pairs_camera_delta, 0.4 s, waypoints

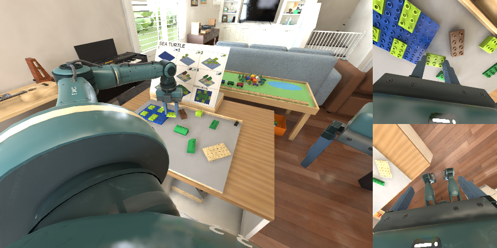R 260 97 222, 0 76 64, 61 51 -60, 110. L -73 -59 693, 2 77 64, 99 6 -11, 41. Base. Head 52 40. Camera 465, 0 -77 -64

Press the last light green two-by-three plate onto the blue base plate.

R: position x=+0 y=+0 z=+0 | L: position x=-45 y=-12 z=+27 rotation rx=+0.7 ry=+14.6 rz=+12.6 grip=-10 | base forward=+0 left=+0 turn_left=+0.0
